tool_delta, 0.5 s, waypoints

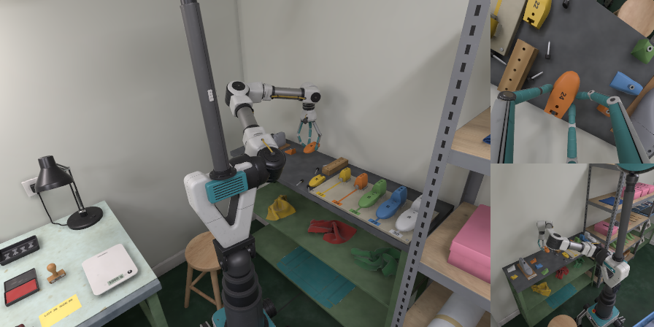R 267 735 1446, 0 100 1, -62 -1 78, 40, tips 0 -52 200, 13 7 200, -12 7 199. Base. Camera 813, -4 49 87, 100 9 0

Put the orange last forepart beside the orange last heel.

R559336456500501502485t500517499i495490497m506489496 B500500500
